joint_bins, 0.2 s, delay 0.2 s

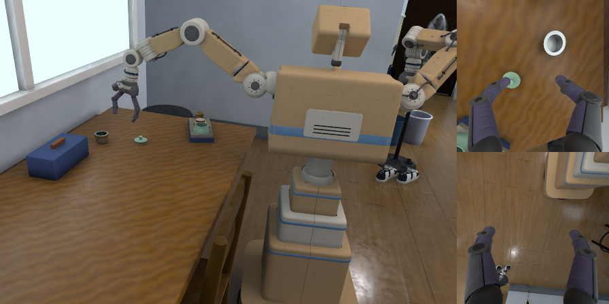R joints 155 42 -139 106 -84 43 45, 336 -381 193, -10 0 -100, 0 100 0, 126, tips 0 -74 146, 0 74 147. L joints -2 131 -81 73 -8 48 -23, 61 801 118, -7 17 -98, 38 92 13, 78, tips 0 47 146, 0 -47 146. Torso joints 358. Base. Camera -1412 269 698, 90 6 -43, 10 -99 7

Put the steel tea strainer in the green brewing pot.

128 128 128 128 128 128 128 255 128 128 128 128 128 128 107 114 127 106 139 123 99 159 128 128 128 128 128 128 128 128 128 128
